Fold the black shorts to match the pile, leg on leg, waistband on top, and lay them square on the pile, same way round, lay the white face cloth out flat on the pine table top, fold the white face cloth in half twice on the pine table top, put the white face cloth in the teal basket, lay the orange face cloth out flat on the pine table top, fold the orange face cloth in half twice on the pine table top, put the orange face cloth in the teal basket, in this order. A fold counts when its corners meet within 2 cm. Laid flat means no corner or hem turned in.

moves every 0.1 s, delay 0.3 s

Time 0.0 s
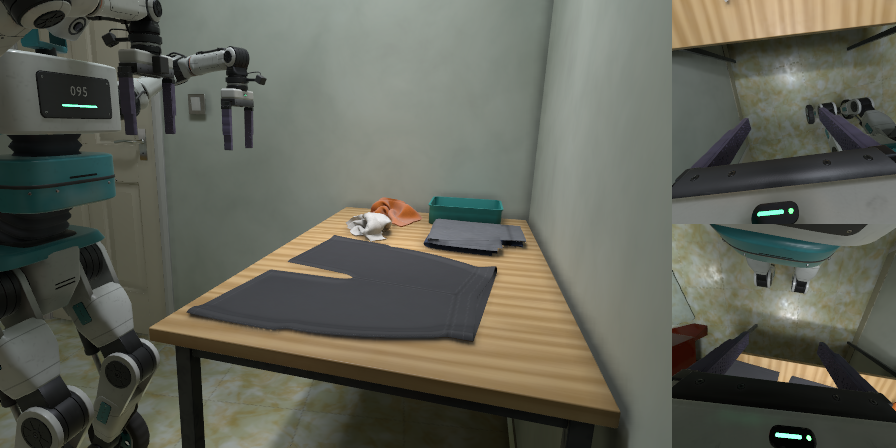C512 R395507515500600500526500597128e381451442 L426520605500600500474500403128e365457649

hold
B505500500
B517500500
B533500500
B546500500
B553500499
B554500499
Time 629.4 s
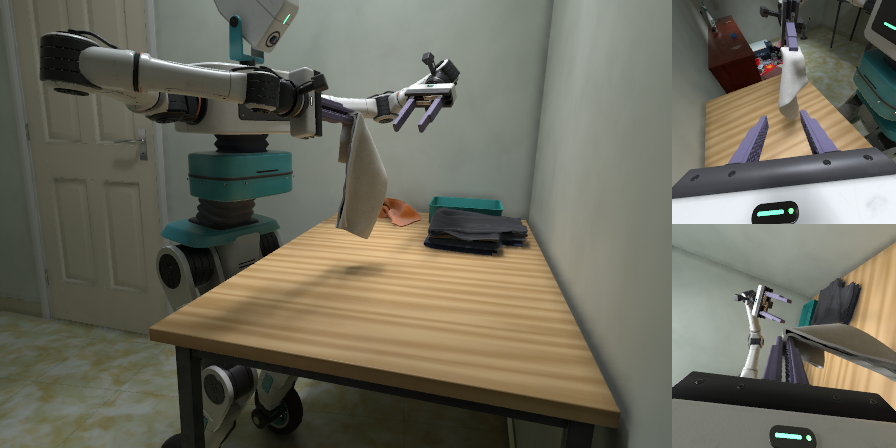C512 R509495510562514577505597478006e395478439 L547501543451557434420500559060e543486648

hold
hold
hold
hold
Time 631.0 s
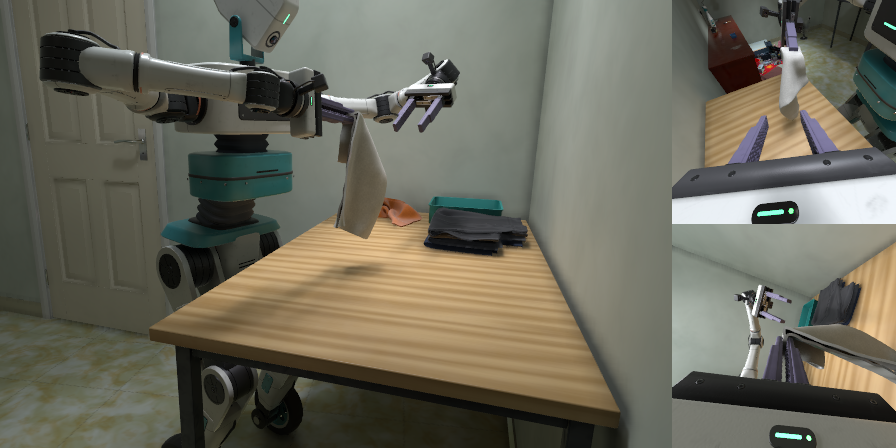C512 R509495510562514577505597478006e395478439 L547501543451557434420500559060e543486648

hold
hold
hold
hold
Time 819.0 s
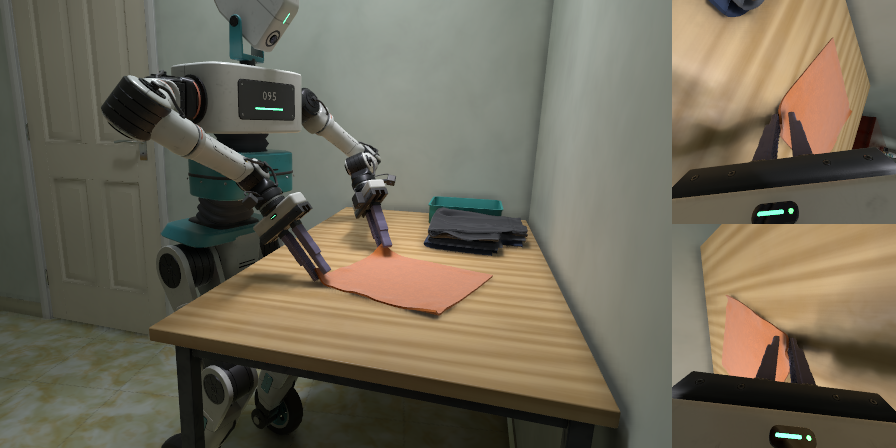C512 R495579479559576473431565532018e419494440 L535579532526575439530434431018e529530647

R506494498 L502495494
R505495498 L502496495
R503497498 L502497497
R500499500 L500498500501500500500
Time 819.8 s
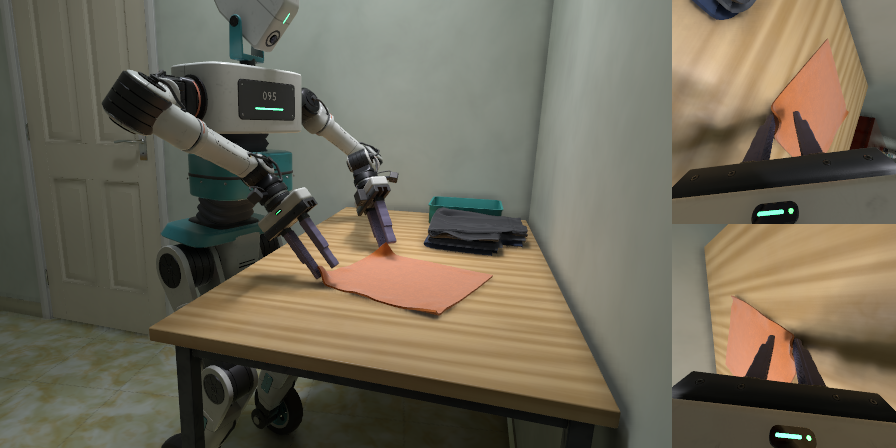C512 R498576478559576473431565532035e420492440 L536576529526576440530435430035e530530644

R485500506503500505500e497492499 L494499514506500503500
R489497504503500506506 L496496510506500503506
R496493502502500507500 L498493505506500503500
R500489501502500506510 L499490501506500503510
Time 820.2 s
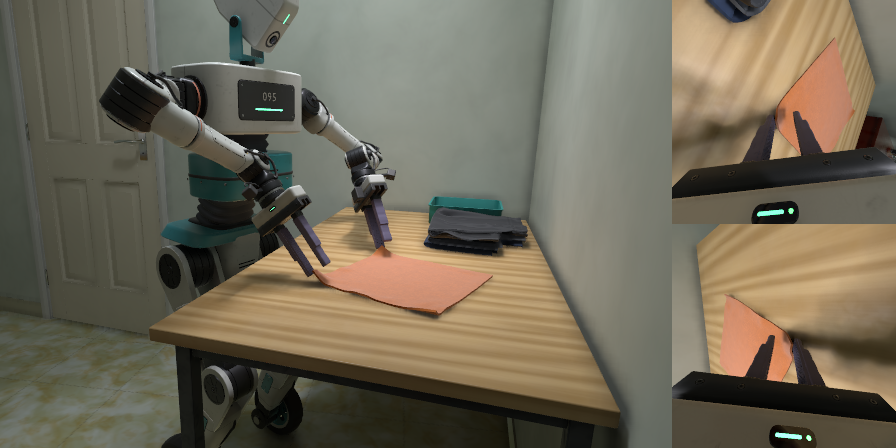C512 R493576480556579474428561533035e419491440 L534576535524579443531438428035e530529647

R501486500503500505500 L500486499506500502500
R500485500503500505503 L500484499505500502513e511495484
R501484500502500504500 L500484499504500502500e510493486
R502484500501500503503 L501485499504500502500
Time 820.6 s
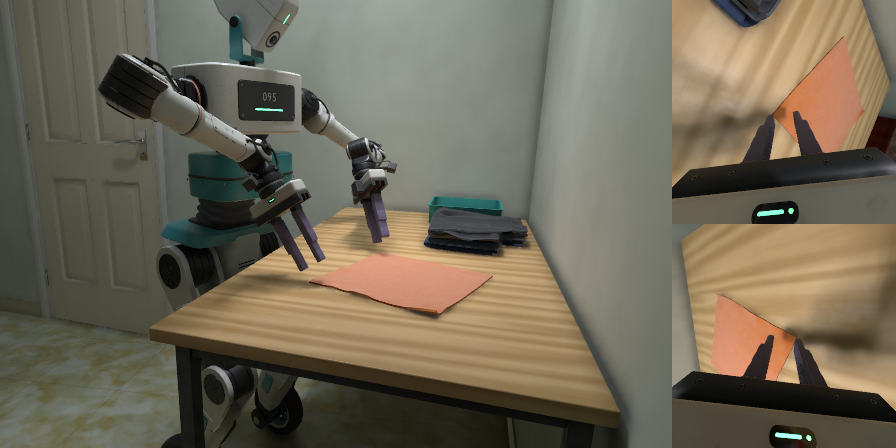C512 R490573481548585477423553535045e419485440 L532573537521585451534447422036e533527643

R502484499501500503500 L501484499503500501500
R501484499501500503503 L501483498503500501505
R501483499501500503500 L501483498503500501500
R501486499501500503500 L501486498502500501500
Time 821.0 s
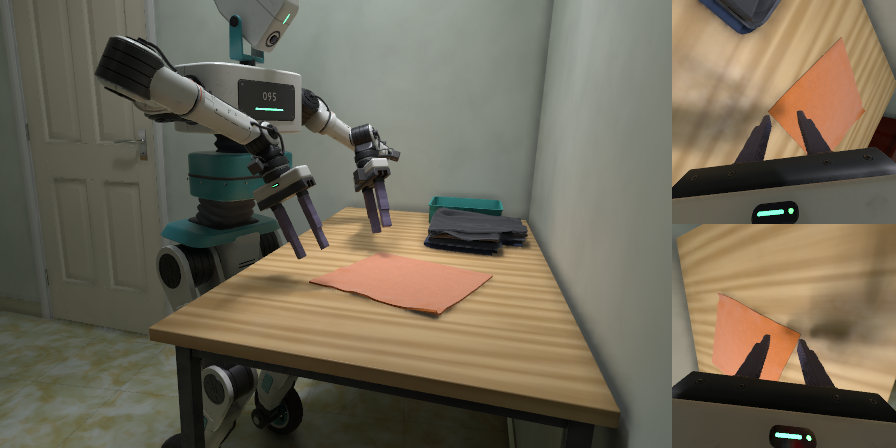C512 R490566481543588480420547537051e418479440 L533566537518588457535453419049e537525637

R502489499 L500489499502500501500
R501493500501500501500 L500493499
R501497500 L500497499
hold
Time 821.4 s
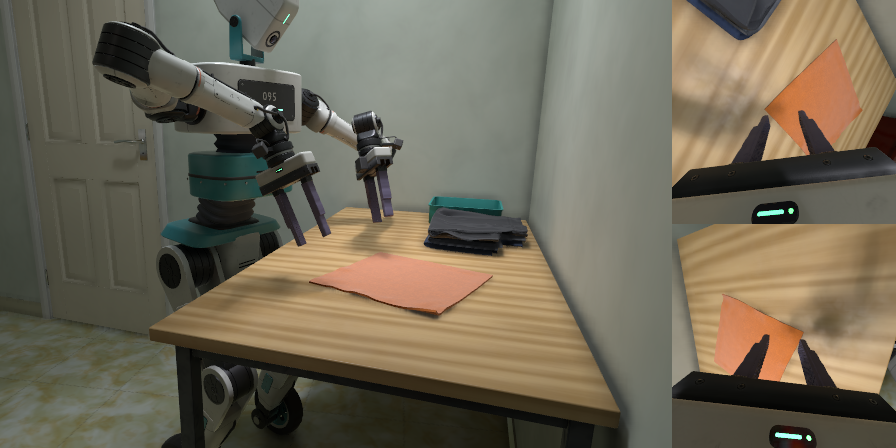C512 R491559481539590482418543538054e417473441 L533559536517590460535457417054e540523632

hold
R500500500
R501500500500501500503 L501500499500499500503
R504500499500501501500 L502500496501498501500
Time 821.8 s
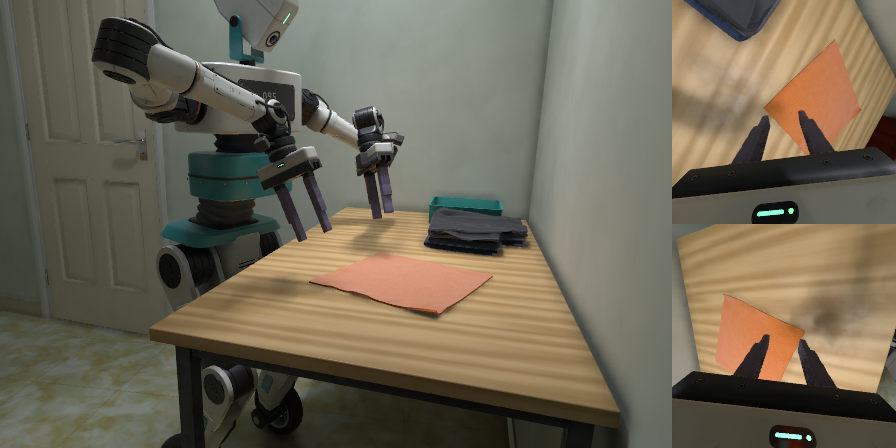C512 R491557481538591483418542538054e416472441 L533557536517591461536458417054e541523630

R508500498501502503505 L504500492502496502505
R512500496502503504500 L506501489504494503500
R515501495503504505504 L508501487505492503504
R518502495504504505500 L510501484505491504500
R520502495504504506504 L512502483505490504504
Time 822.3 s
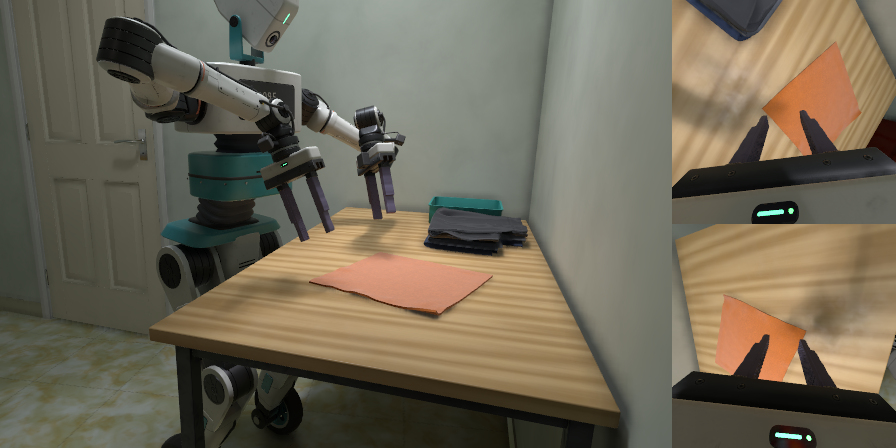C512 R493557480536592483417540540059e419472441 L534557534516591463539460417059e541523626

R520503494503505506500e521497508 L512503483506489504500
R520503494503505506504 L512504484506489504504
R519503494504505506500 L512504484505490504500
R519505494504505506504 L512504484505490504504e502490476
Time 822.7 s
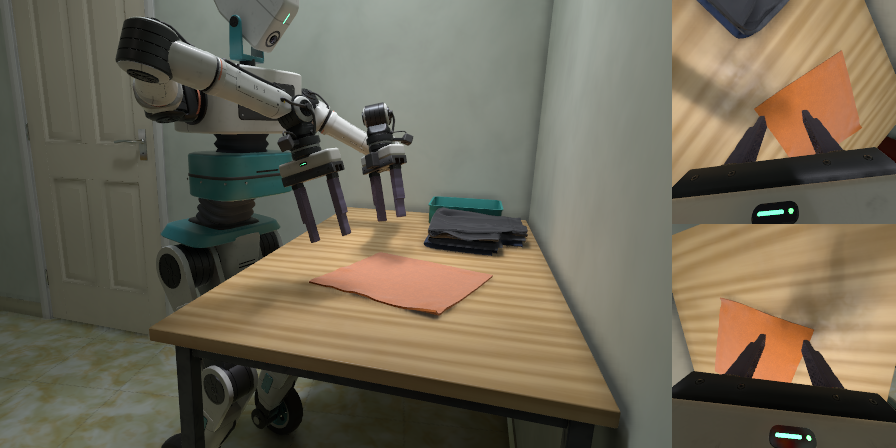C512 R500558478527595486417531547067e426471443 L538558528515595473552469421067e543523613

R519506493503505506500 L513505485506489505500e504484477
R519506493503505506504 L515505485505489504504e502486477
R519506494504505505500 L515506485505490504500e499490477
R519509493504504505500 L515510486505492504500
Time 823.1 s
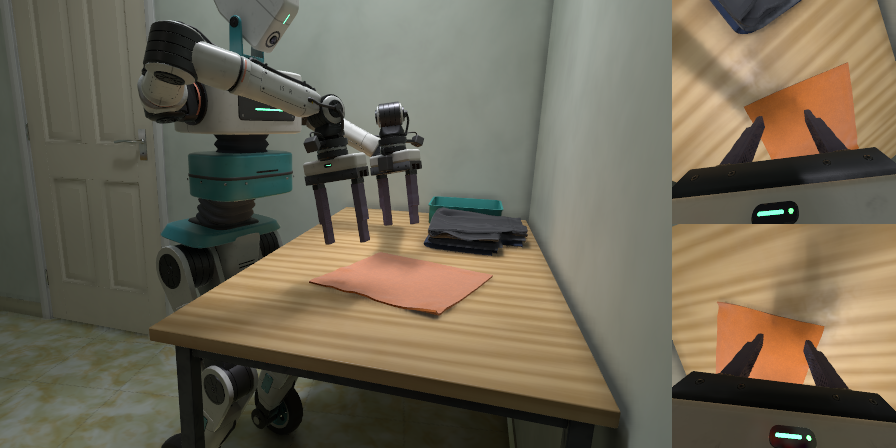C512 R509560475517598490419520554075e435472447 L543560520512598484566480428075e543521601

R518515491504502505500 L516515486504495505500
R516519490503500505500 L515518487503498504500
R513519490502500504500 L513519490503500503500
R510516491502500502500 L510517493502500502500
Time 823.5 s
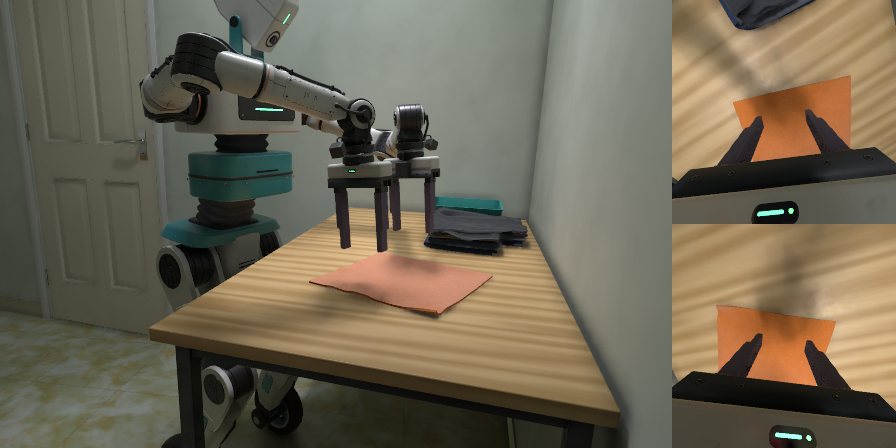C512 R517563472507600495421509561079e444476451 L550563514507600495577491437079e543516590

R507512494501500501500 L507512495501500501500
R504507497 L504507497500500501500
R502503498500500500500
hold
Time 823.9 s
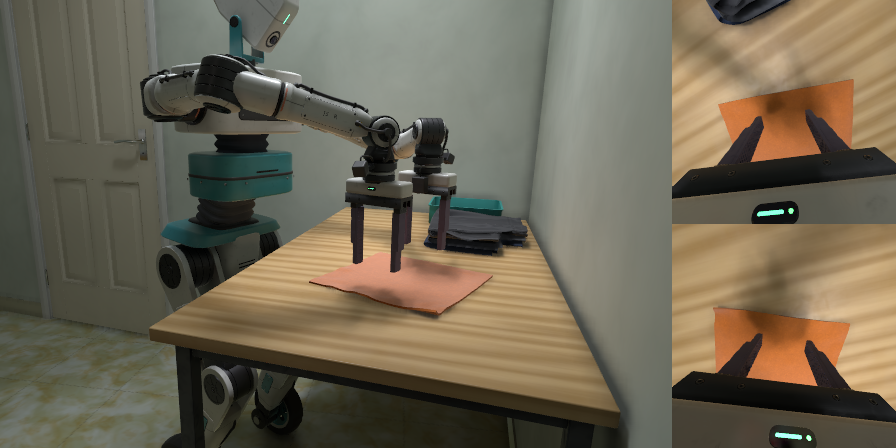C512 R523571468500600499421501561079e451484456 L555571510501600500579499439079e540515582

hold
hold
R500503500 L501503500
R500507500 L501507500
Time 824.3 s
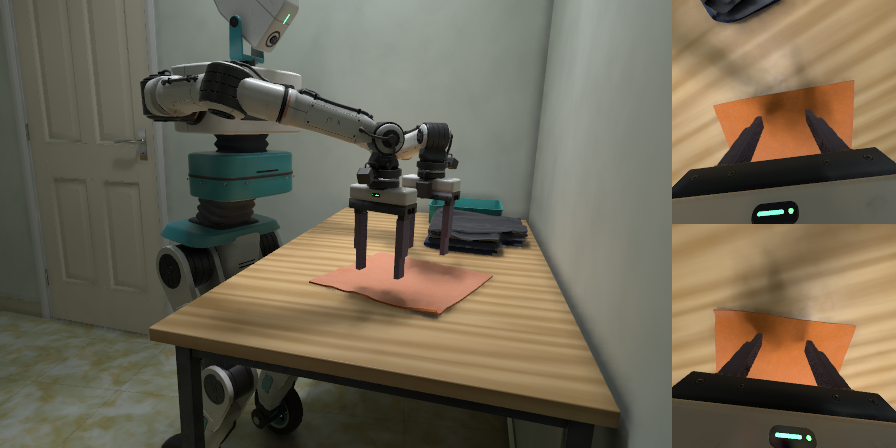C512 R524573467500600500421500561079e453486457 L556573509500600500579500439079e539515581

R500511501 L500511499
R500513501 L500513499
R499514500 L500514500
R499514500e503505502 L500514500
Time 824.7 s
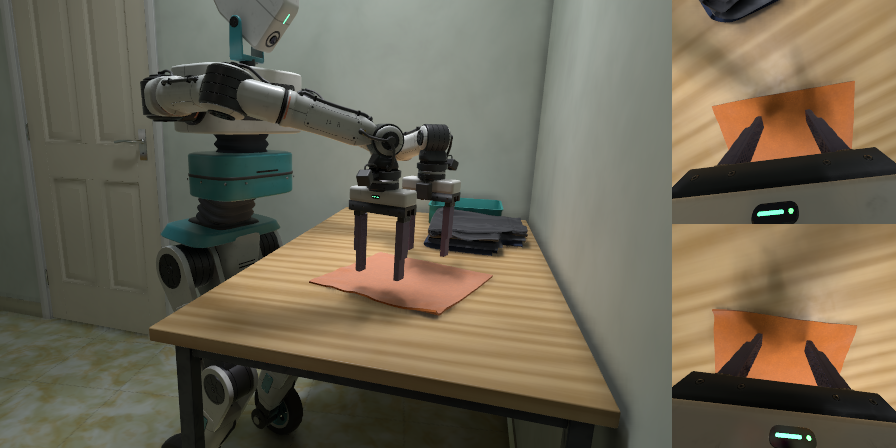C512 R524574467500600500421500561079e453486457 L557574509500600500579500439079e539516581

R500511500e502502502 L500512499
R500507499 L500509500
R500504500
hold
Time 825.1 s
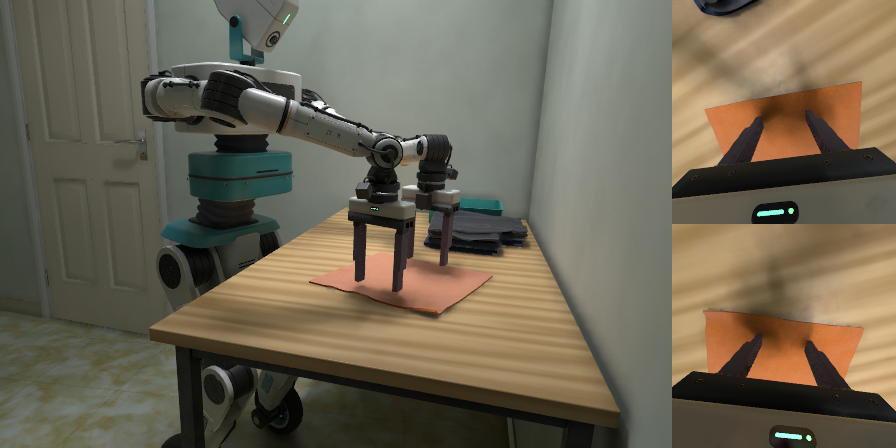C512 R524580468500600500421500561079e453489457 L557580509500600500579500439079e538518581

hold
hold
R500501500 L500501500
L500502500
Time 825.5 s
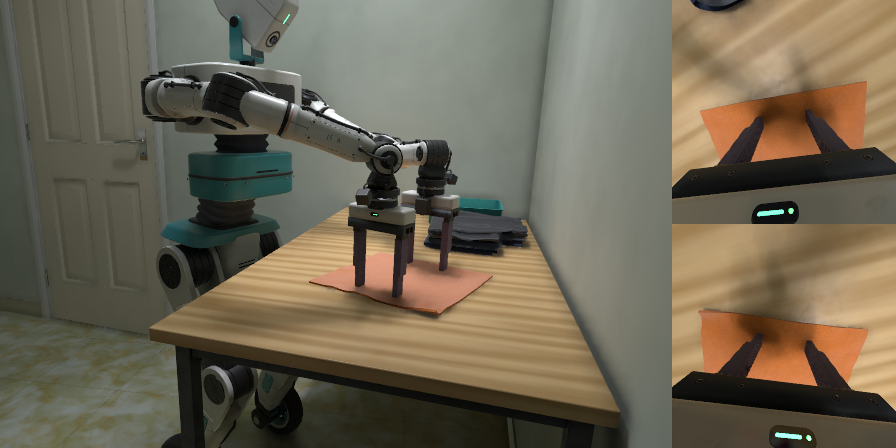C512 R524582468500600500421500561079e454490458 L557582509500600500579500439079e537519581

R500502500 L500502500
L500503499
R500502500
R500503500 L500502500
L500503500
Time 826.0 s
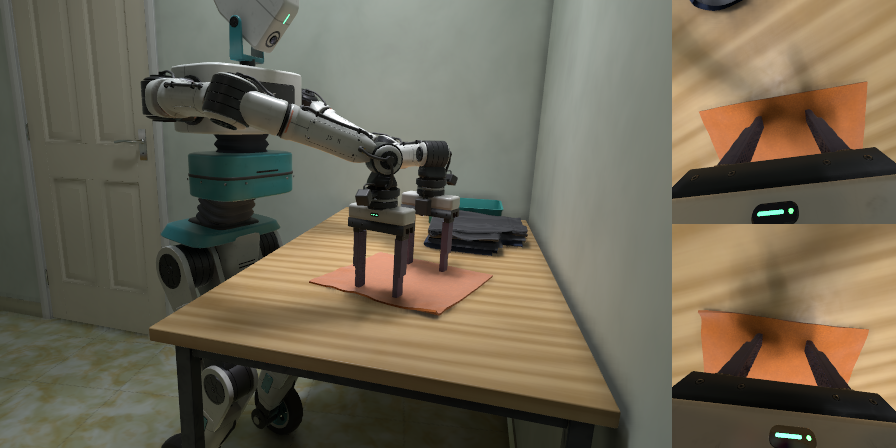C512 R524583468500600500421500561079e454490458 L557583509500600500579500439079e537519581

hold
R500503500500500500493 L500503500500500500494
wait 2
R500503500500500500504
hold
